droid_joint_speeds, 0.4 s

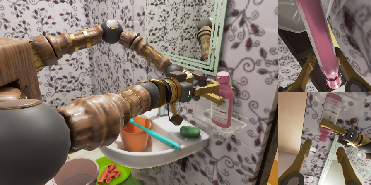R joints 94 0 78 77 -4 34 -77, 608 212 990, 72 69 -6, -69 72 -2, 75. L joints 114 41 30 74 73 -36 -151, 694 277 934, 76 -64 -15, 65 73 21, 55. Torso joints 274. Camera 505 -369 1182, -13 92 -36, 99 14 0

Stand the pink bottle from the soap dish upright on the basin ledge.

[0.00, 0.00, 0.00, 0.00, 0.00, 0.00, 0.00, 0.25, 0.02, 0.02, -0.01, 0.09, 0.11, 0.01, -0.25, 0.45, 0.001]
